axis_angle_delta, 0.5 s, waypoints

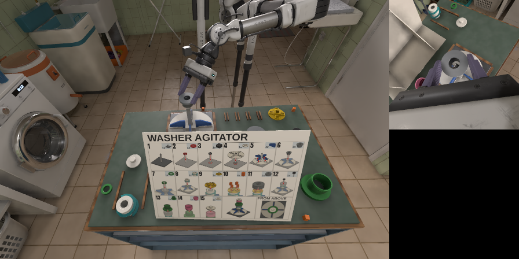R 728 -220 207, 50 -50 -71, -71 -71 0, 57. Base. Camera 1216 -167 627, -62 -5 -78, 0 100 -7

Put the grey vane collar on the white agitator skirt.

position: 0.0 0.0 -6.3; rotation: -0.22 -0.98 -0.01 0.5; gripper: 4.7
